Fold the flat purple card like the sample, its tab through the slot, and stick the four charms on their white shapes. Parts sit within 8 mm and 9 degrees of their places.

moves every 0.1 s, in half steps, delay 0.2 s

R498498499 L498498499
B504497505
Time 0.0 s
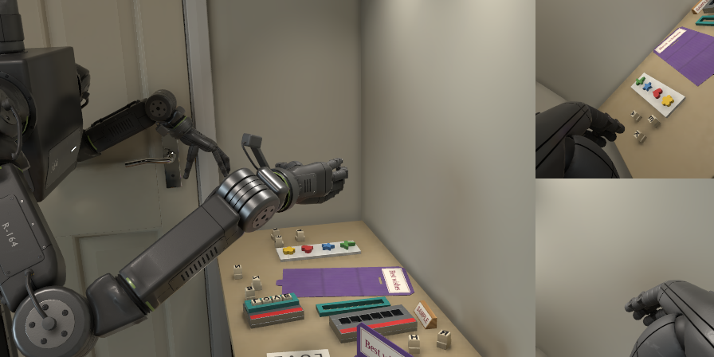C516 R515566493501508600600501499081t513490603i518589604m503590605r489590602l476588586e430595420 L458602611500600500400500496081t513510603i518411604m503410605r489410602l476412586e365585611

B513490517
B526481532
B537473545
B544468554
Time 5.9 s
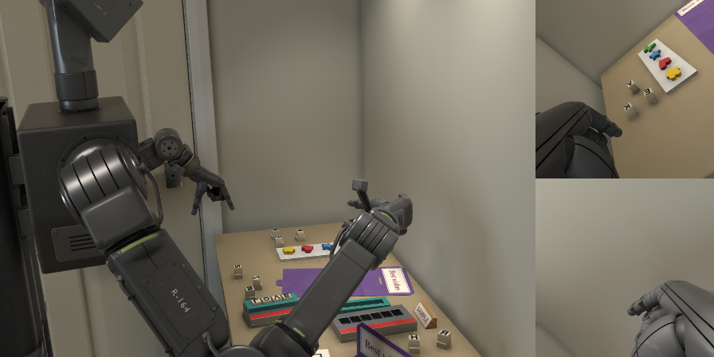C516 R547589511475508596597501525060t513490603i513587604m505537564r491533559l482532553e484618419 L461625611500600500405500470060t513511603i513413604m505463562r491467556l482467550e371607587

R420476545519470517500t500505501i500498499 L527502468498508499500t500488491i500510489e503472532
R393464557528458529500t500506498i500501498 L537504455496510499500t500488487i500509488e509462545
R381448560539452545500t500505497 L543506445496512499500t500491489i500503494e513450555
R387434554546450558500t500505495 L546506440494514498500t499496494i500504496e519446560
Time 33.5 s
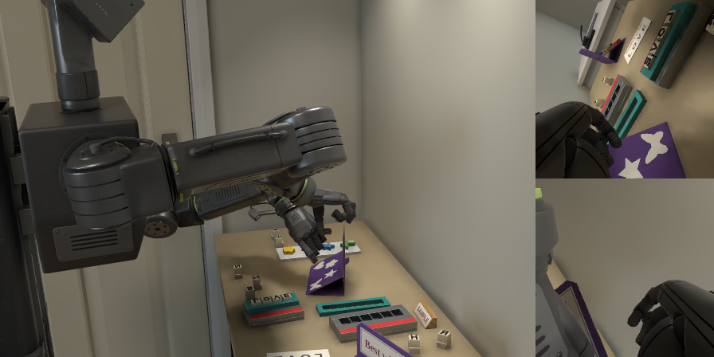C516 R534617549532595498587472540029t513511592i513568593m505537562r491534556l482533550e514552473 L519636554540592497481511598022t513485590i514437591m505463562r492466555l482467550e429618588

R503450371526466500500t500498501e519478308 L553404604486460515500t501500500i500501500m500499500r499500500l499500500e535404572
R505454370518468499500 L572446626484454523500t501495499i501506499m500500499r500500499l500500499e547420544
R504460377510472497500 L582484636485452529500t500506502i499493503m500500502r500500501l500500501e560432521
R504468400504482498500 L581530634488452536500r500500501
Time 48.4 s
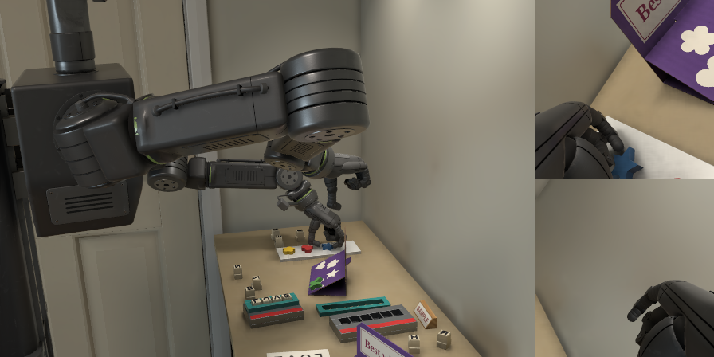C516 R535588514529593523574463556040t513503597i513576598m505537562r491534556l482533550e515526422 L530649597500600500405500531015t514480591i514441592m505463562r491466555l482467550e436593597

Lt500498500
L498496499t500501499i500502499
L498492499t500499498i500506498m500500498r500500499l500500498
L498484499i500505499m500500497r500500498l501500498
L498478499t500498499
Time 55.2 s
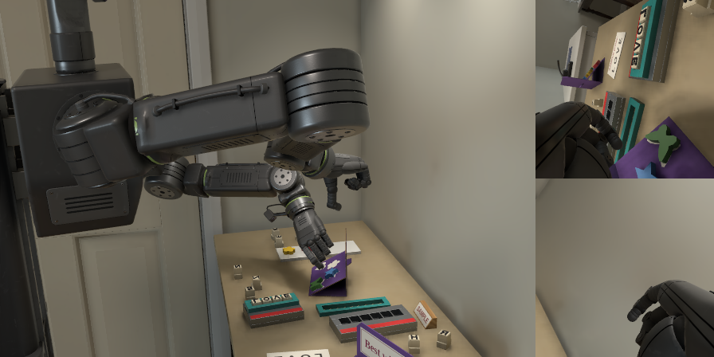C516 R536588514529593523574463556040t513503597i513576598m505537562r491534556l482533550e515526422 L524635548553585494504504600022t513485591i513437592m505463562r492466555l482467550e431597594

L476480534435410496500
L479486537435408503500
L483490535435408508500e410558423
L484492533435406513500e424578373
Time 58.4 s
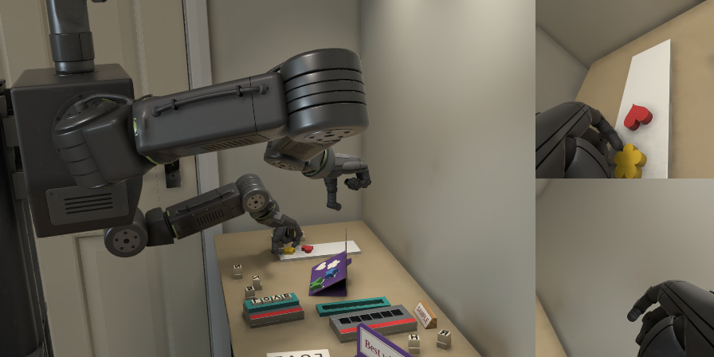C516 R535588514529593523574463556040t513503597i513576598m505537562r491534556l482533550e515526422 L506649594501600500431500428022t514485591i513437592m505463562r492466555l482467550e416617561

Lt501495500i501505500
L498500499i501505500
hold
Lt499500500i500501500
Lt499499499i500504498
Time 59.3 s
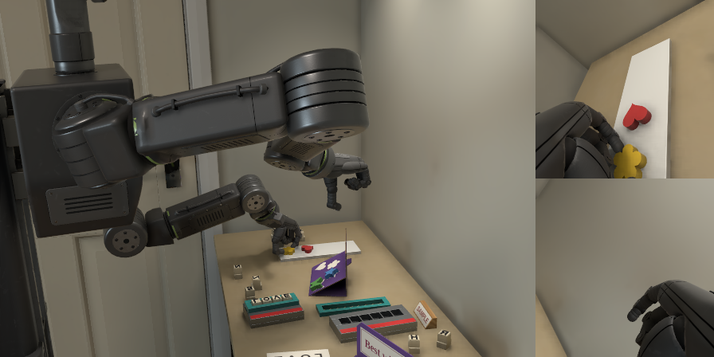C516 R535588514529593523574463556040t513503597i513576598m505537562r491534556l482533550e515526422 L506649593501600500431501428015t514480590i514443591m505463560r492466554l482467549e416617561

Lt501491498r500500498
Lm500500497r500500498l500500498
Lm500500497r500500498l500500498
L499496502
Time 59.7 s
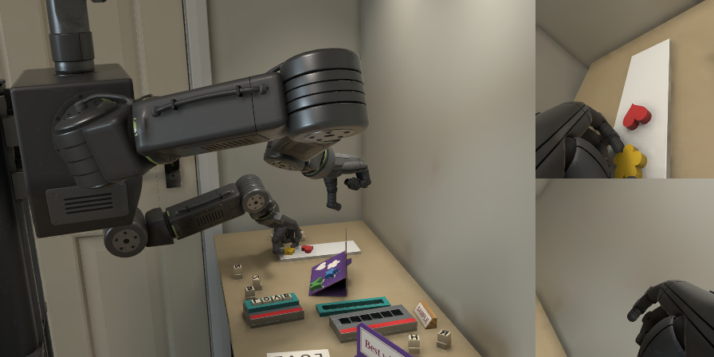C516 R535588514529593523574463556040t513503597i513576598m505537562r491534556l482533550e515526422 L506649593501600500431500428014t514480590i514442592m505463557r492466551l483467547e416617561

L499490502m500500498r500500498l500500498
L500482500
L498476499m500499498r500499498l500499498
L497470498
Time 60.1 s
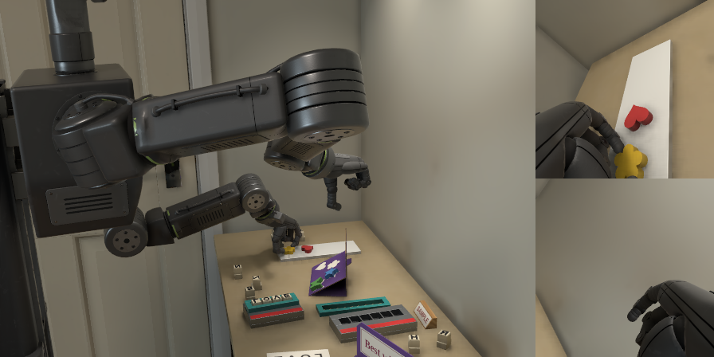C516 R535588514529593523574463556040t513503597i513576598m505537562r491534556l482533550e515526422 L506647594501600500431501428014t514480591i514443591m505463554r492466549l482467544e416617561

L496468499
L497476500
Lt501491496i502509497r499499499l500499500
hold
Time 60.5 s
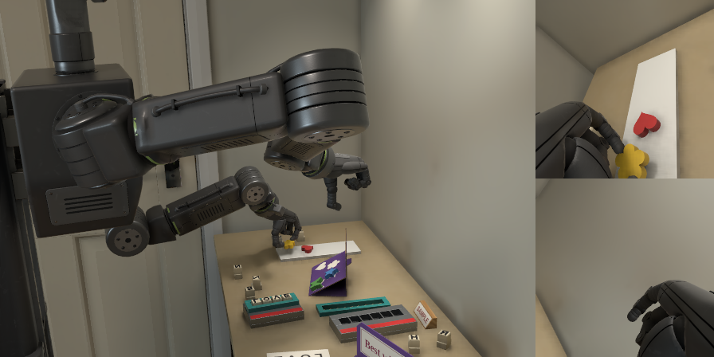C516 R535588514529593523574463556040t513503597i513576598m505537562r491534556l482533550e515526422 L506643593501600500431501428014t514480591i514443591m505462553r492466548l482466543e417617562

L498498499
L498498499
hold
L500488493e511502489
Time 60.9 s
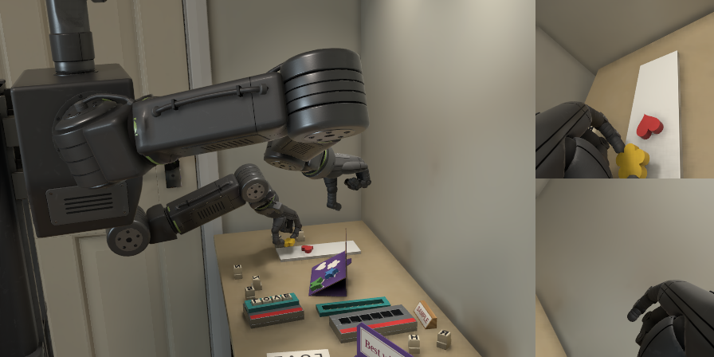C516 R535588514529593523574463556040t513503597i513576598m505537562r491534556l482533550e515526422 L506642593501600500431501428014t515480591i515443592m505462553r491465547l482465543e417617562

L508470483e539508427
L515454464497508490500e543510399
L528444438493522477500e513508437
L538448421492542458500e461502521
L545462416494564445500e426492587
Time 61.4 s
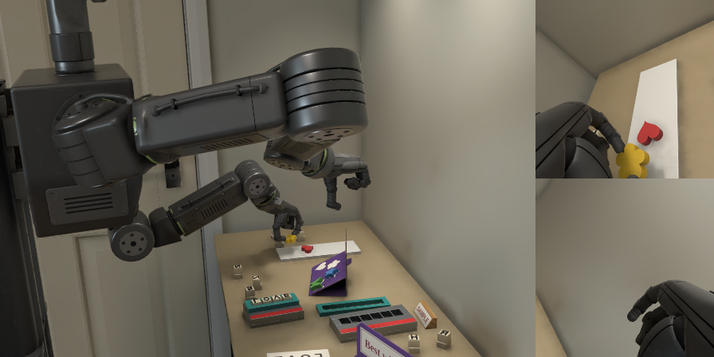C516 R535588514529593523574463556040t513503597i513576598m505537562r491534556l482533550e515526422 L508637590504600499429502429014t515480591i515443592m505462553r491465547l482465543e422619550

L553486412496566446500e437490578
L569508401499552456500e478492549
L572526407498530470500e514498511
L561540428e526500500
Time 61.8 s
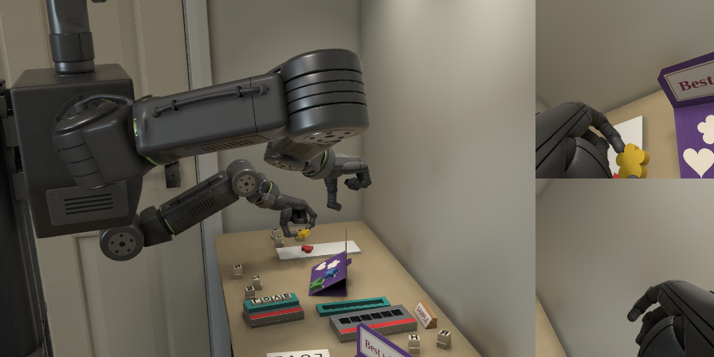C516 R535588514529593523574463556040t513503597i513576598m505537562r491534556l482533550e515526422 L516631577527596493415520452014t515480591i515443592m505462553r491465547l482465543e413618560

L537538455e520500497
L516524479
hold
hold
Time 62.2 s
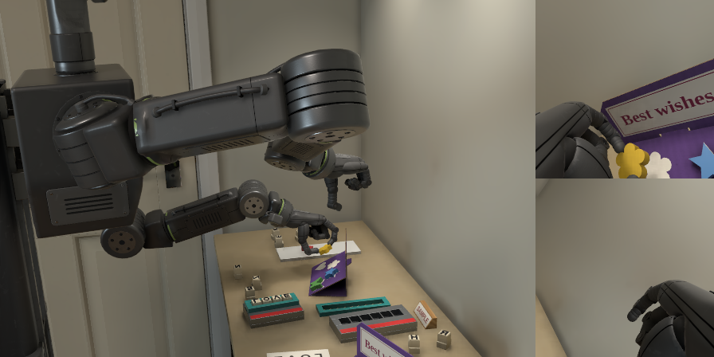C516 R536588514529593523574463556040t513503597i513576598m505537562r491534556l482533550e515526422 L527637564537592488412530463014t515480591i515443592m505462553r491465547l482465543e416618561

hold
hold
L501506498501500498500e502498504
L502514497e502498507
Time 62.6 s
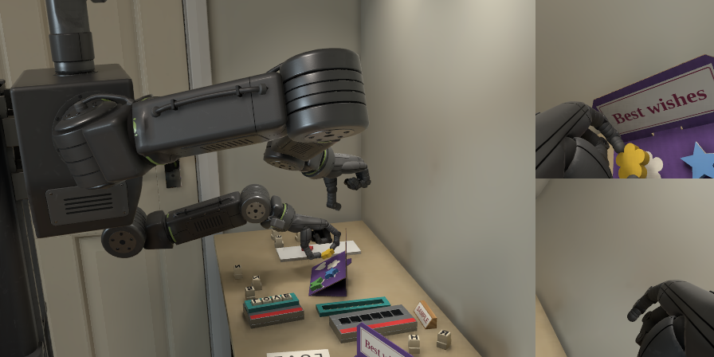C516 R535588514529593523574463556040t513503597i513576598m505537562r491534556l482533550e515526422 L528638564537592488412531463014t515480591i515443592m505462553r491465547l482465543e416618561

L505520496502498497500e504498508
L505522496e504498508
L505518496
L504514498
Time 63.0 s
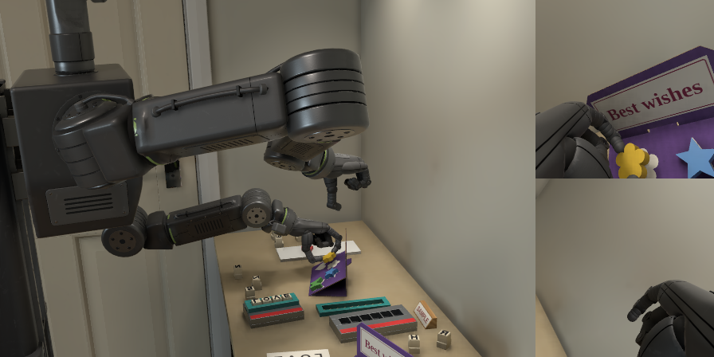C516 R535588514529593523574463556040t513503597i513576598m505537562r491534556l482533550e515526422 L529640563538592489413532463014t515480591i515443592m505462553r491465547l482465543e416617562

L503510500
L503510500
hold
Lt500493497i500507497r500499500
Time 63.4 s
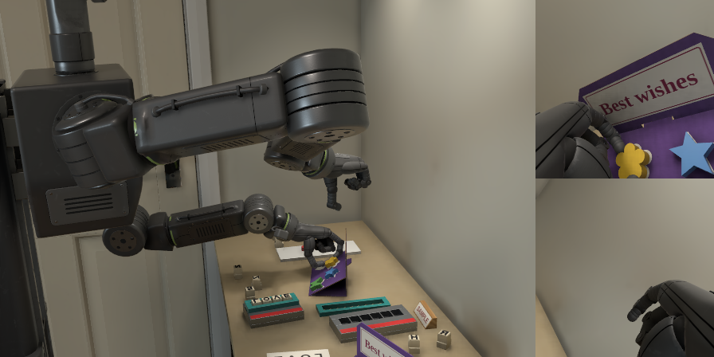C516 R535588514529593523574463556040t513503597i513576598m505537562r491534556l482533550e515526422 L530643563539592489413532463014t515480591i515443592m505462553r491465547l482465543e417617562

L498500499t500498499i500503499r500499500
Lt500501500i500499500r500501500
L496500499t500502500r500501500
L492500497t500503500i500498500
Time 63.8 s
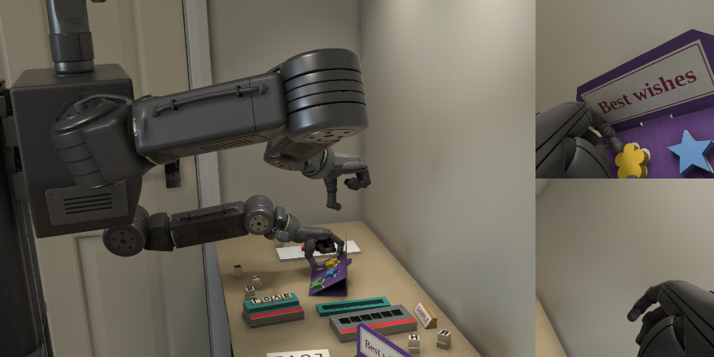C516 R535588514529593523574463556040t513503597i513576598m505537562r491534556l482533550e515526422 L530644563539591489413533463014t515480591i514443592m505462553r491464547l482465543e417617562

L488500496t500503500i500497500
L488500496t500505500i500494500m500500501r500500501l500500501
L490496497t499503500i499495500m500501505l500501503
L494490501m500502506r500501505
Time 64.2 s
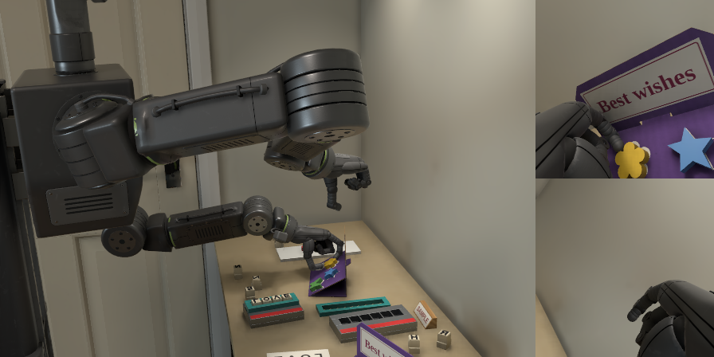C516 R535588514529593523574463556040t513503597i513576598m505537562r491534556l482533550e515526422 L529644563539592489413532463020t515483591i515439592m505462553r492465548l482465543e416617561

L493482502m500501506r500501504l501502503
L490476503m500500505l501501503
L488476503r500500502
L490478503
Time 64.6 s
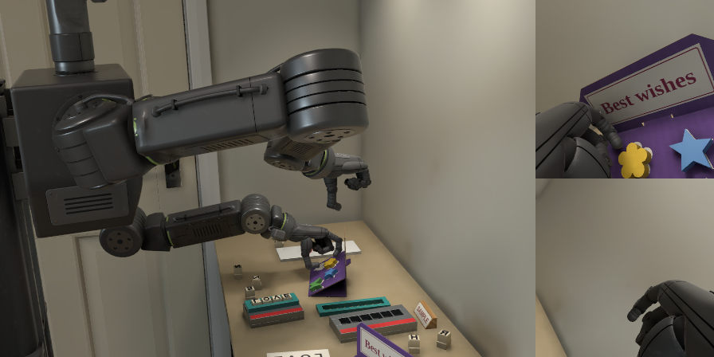C516 R536588514529593523574463556040t513503597i513576598m505537562r491534556l482533550e515526422 L527642563539592489413532463023t514485591i514436592m505464560r492466552l482467547e415617562

L493486502m500500501r500500502l500500502
hold
Lr500500502
L498498499
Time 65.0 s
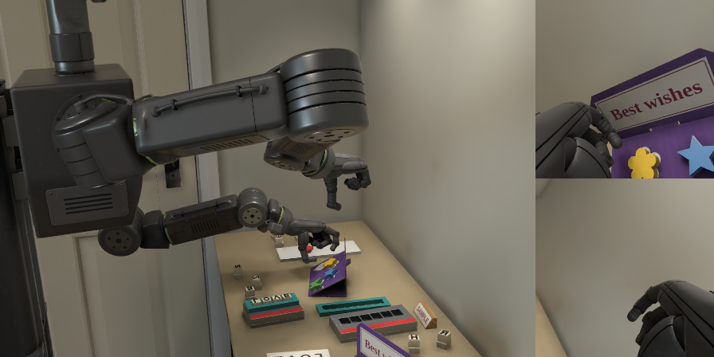C516 R535588514529593523574463556040t513503597i513576598m505537562r491534556l482533550e515526422 L526639563539592489413532463023t514485591i514436592m505464562r492466555l482467550e414617563

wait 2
Le503492525
L498498499e507478566
Le513464601
Le519450616
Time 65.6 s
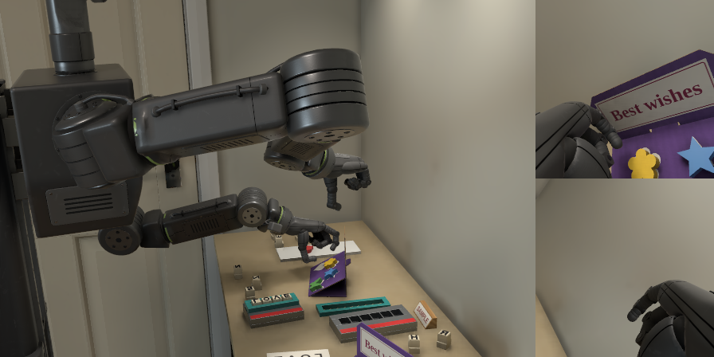C516 R535588514529593523574463556040t513503597i513576598m505537562r491534556l482533550e515526422 L526639563539592489413533463023t514485591i514436592m505464562r492466555l482467550e414616566

Le528440615
Le535432608
L497500500e540428599
Le546424588
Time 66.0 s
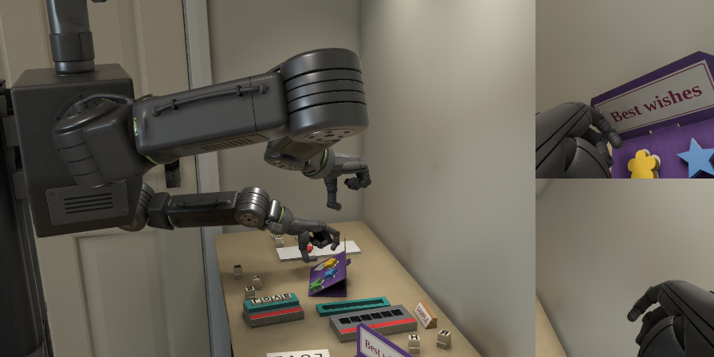C516 R535588514529593523574463556040t513503597i513576598m505537562r491534556l482533550e515526422 L527639563539591490413533463023t514485591i514436592m505464562r492466555l482467550e417610581

Le550422576
Le553422566
Le556422556
Le556424546
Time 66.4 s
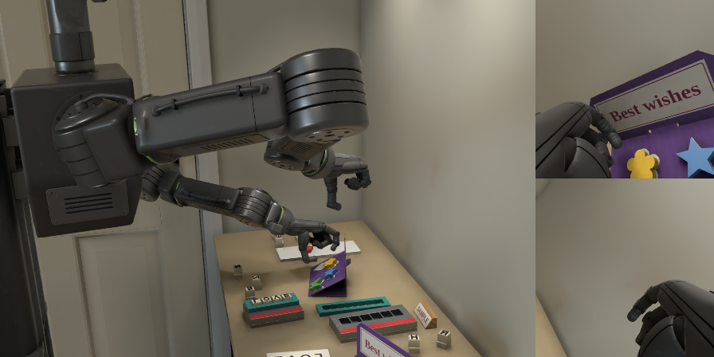C516 R535588514529593523574463556040t513503597i513576598m505537562r491534556l482533550e515526422 L527639563539591490413533463023t514485591i514436592m505464562r492466555l482467550e426594599

Le558422537
Le561422529
Le561422522
Le565422514
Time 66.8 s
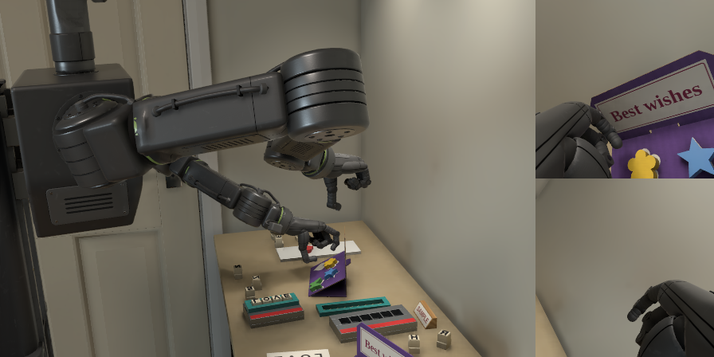C516 R535588514529593523574463556040t513503597i513576598m505537562r491534556l482533550e515526422 L527639563539591489413533462023t514485591i514436592m505464562r492466555l482467550e432585605

L496500499e565422507
Lt500499500i500502500e566422500
L492486507t500498499i500503499e542432505
L488468516t500499500i500502500e513444513
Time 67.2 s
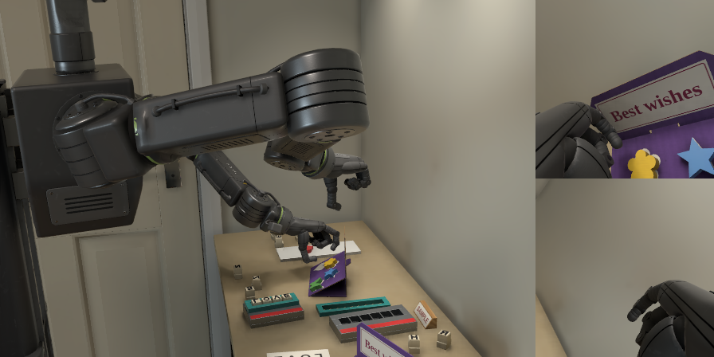C516 R535588514529593523574463556040t513503597i513576598m505537562r491534556l482533550e515526422 L526639563540591489413533462023t514485591i514436592m505464562r492466555l482467550e443572608

L480456543498486509500t500498499i500502499e484452523
L475456569494468518500t500499500i500499500e474452528
L476468580488442529500i500499500e491458515
L481484577485424536500e517470498
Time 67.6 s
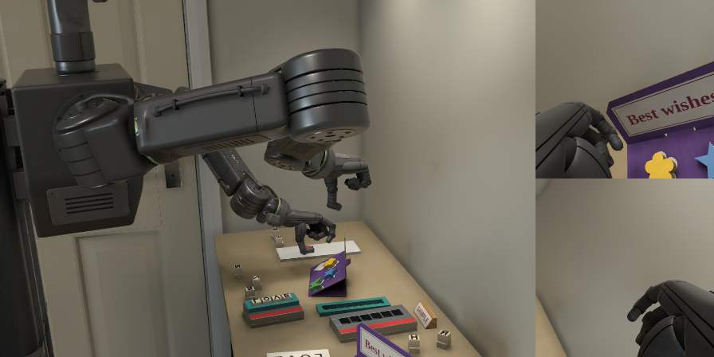C516 R535588514529593523574463556040t513503597i513576598m505537562r491534556l482533550e515526422 L524633569537593491415529456019t514483590i514439591m505464562r492466555l482467550e445559611

L487500566485410542500e546476480
L491512561490404545500e564484466
L490528563497410543500e573480458
L487542569502422540500e571486454
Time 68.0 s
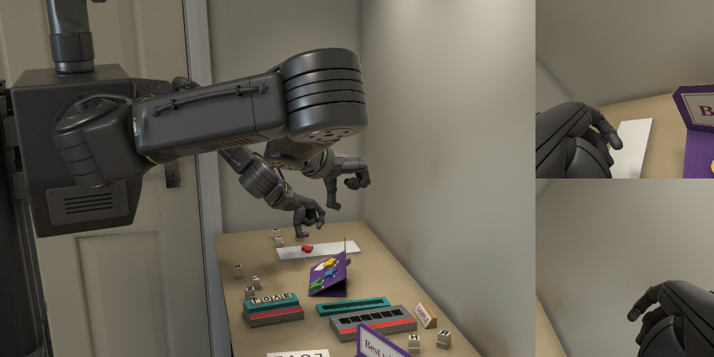C516 R535588514529593523574463556040t513503597i513576598m505537562r491534556l482533550e515526422 L521632582519598495442507419020t514483590i514437591m505464562r492466555l482467550e450555610

L488550561504446528500e552500462
L491552548e530514475
L492540527
L493522512
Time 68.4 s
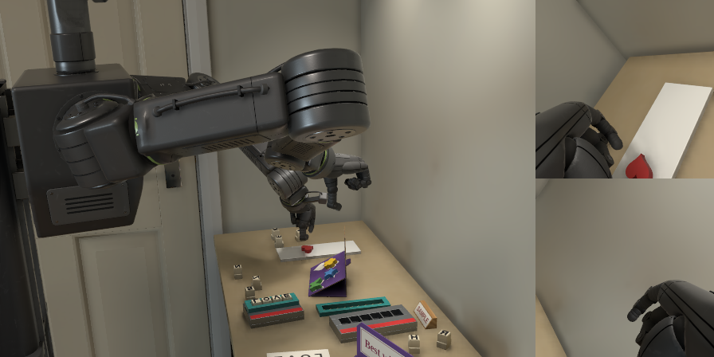C516 R536588514529593523574463556040t513503597i513576598m505537562r491534556l482533550e515526422 L519640593501600500474500404020t514483590i514437591m505464562r492466555l482467550e458554604

L498506503502500501500
hold
hold
hold
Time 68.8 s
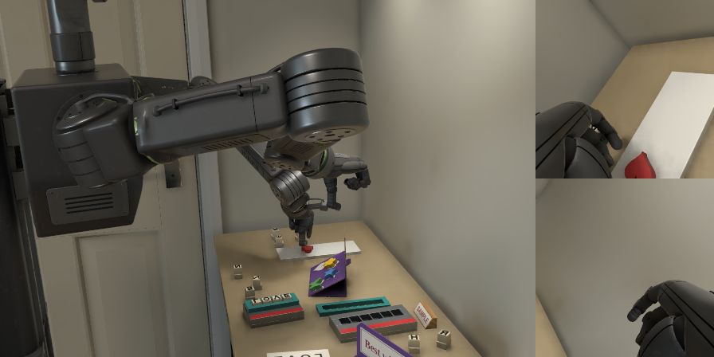C516 R535588514529593523574463556040t513503597i513576598m505537562r491534556l482533550e515526422 L518643595500600500475500403020t514483590i514437591m505464562r492466555l482467550e459555603

L498506499
L498512499
L500520497
L500522497
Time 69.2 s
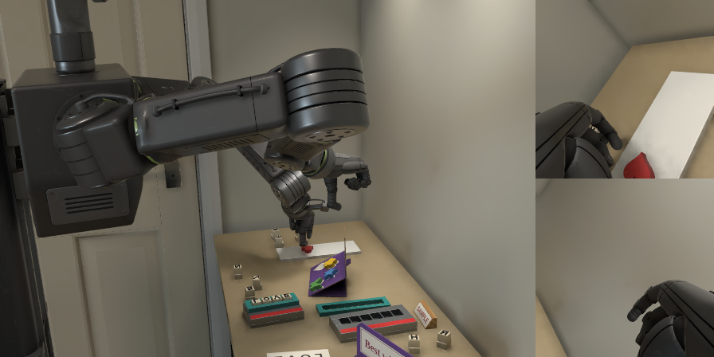C516 R535588514529593523574463556040t513503597i513576598m505537562r491534556l482533550e515526422 L518644595500600500475500403020t514483590i514437591m505464562r492466555l482467550e459556603

L498520499
L498516499
hold
hold
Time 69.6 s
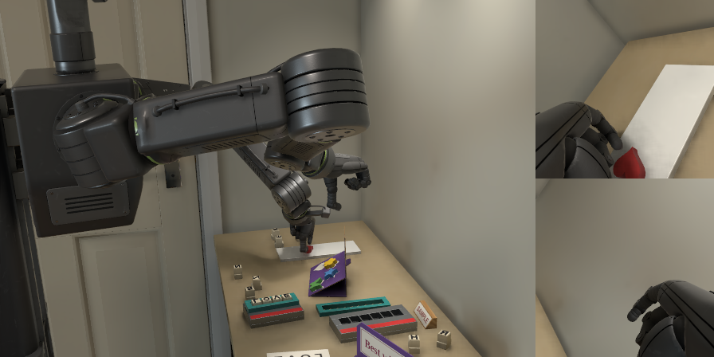C516 R535588514529593523574463556040t513503597i513576598m505537562r491534556l482533550e515526422 L518647594500600500475500403020t514483590i514437591m505464562r492466555l482467550e460558602

hold
Lt500497500i500503500
L498500499t501495500i501505500
hold
Li501505500
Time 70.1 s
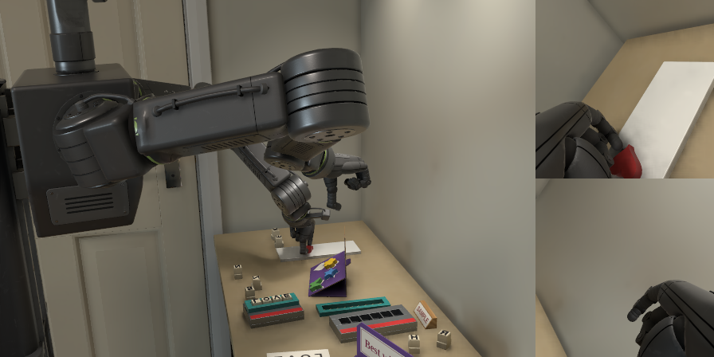C516 R535588514529593523574463556040t513503597i513576598m505537562r491534556l482533550e515526422 L518648594500600500475500403018t514482590i514439591m505464562r492466555l482467550e460558602

Lt500503500i500501500
Lt500500499i500503499m500500499r500500499
Lt500496498i501506497m500500497r500500497l500500498
Lt500493498i501508497l501500498
Lm500500497
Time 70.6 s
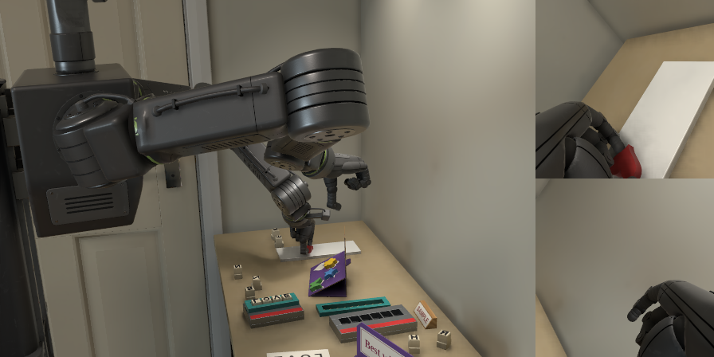C516 R535588514529593523574463556040t513503597i513576598m505537562r491534556l482533550e515526422 L518649594500600500475500403014t514480590i514443591m505464562r492466555l482467550e460559602

Lt501492498i501508498m500500497r500500498l501499498
Lr500500498
Lt501492498i502509497m500500497r500500498l500500498
Lr500500498l500500498
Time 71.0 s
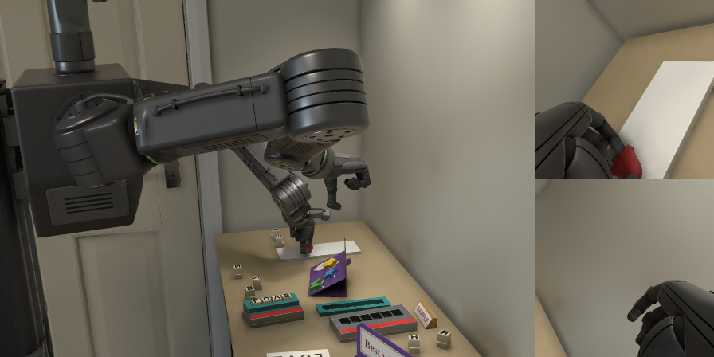C516 R535588514529593523574463556040t513503597i513576598m505537562r491534556l482533550e515526422 L518649594500600500475500403012t514479590i514444592m505464557r492466552l483466547e460559602

L497496500
L498492499t500492497i501509496m500500498r500500498l500500498
L498482499
L498474499
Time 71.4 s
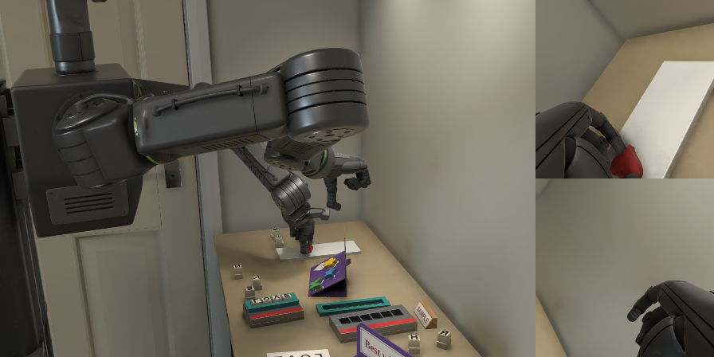C516 R535588514529593523574463556040t513503597i513576598m505537562r491534556l482533550e515526422 L518648594500600500475500403012t515479591i515444592m505464555r492466550l482466545e460559602

L498468499t501491496i502510496m500499499r500499499l500499499
L498468499
L497476500
hold
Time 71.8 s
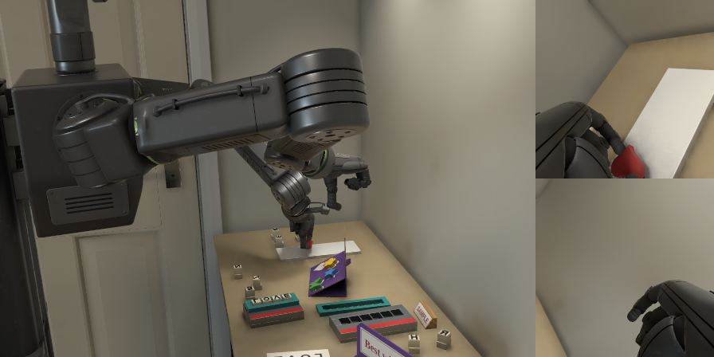C516 R535588514529593523574463556040t513503597i513576598m505537562r491534556l482533550e515526422 L518644594500600500475500403012t515479591i515444592m505463553r492466548l482466543e459556603

Lr499499499l500499499
L498498499
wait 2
L494492495505506506500
L489484489509516515500
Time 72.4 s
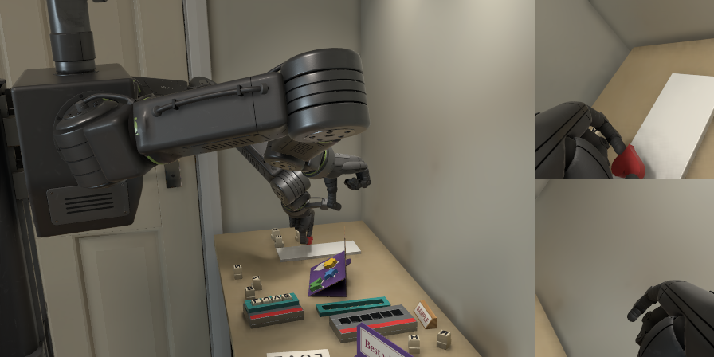C516 R535588514529593523574463556040t513503597i513576598m505537562r491534556l482533550e515526422 L518642594500600500475500403012t515479591i515444592m505463553r491465547l481465543e458555604

L487482480517540531500e520476487
L490482474519566545500e531470479
L493486470514588554500e525466484
L497490468506602555500e513466493
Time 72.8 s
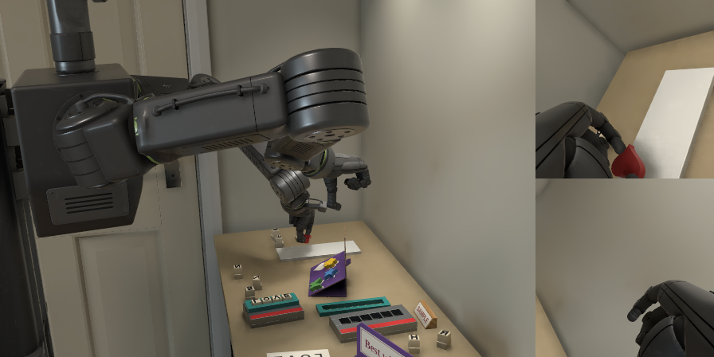C516 R535588514529593523574463556040t513503597i513576598m505537562r491534556l482533550e515526422 L516640593490599507461502408012t515478591i515444592m505463553r491465547l481465543e460554603

L499494469492608552500
L500496470482608552500e478496519
L498498473472608549500e472506524
L500498474467608546500
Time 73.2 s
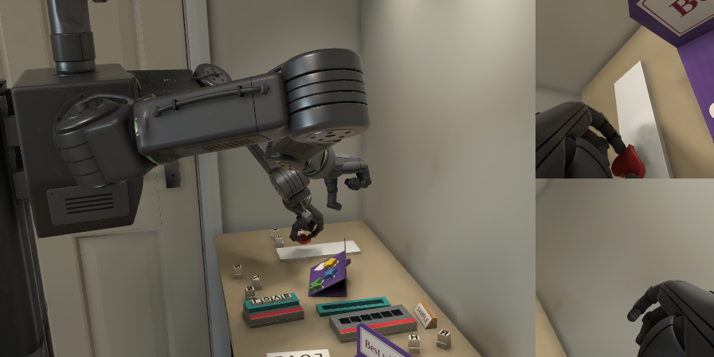C516 R536588514529593523574463556040t513503597i513576598m505537562r491534556l482533550e515526422 L515639588468592522418484445012t515478591i515444592m505463553r491465547l481465543e463548601

L501498476462610539500
L503498477458612531500
L503498477456612521500
L501498476456614511500
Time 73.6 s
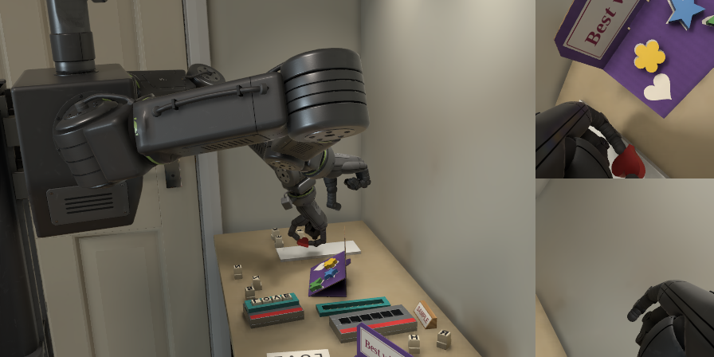C516 R535588514529593523574463556040t513503597i513576598m505537562r491534556l482533550e515526422 L515639583460587530413454517012t515478591i515444592m505463553r491465547l481465543e458548605

L500498477458614503500
L497500478462616496500
L497502478469618488500e495538496
L497502478476620482500
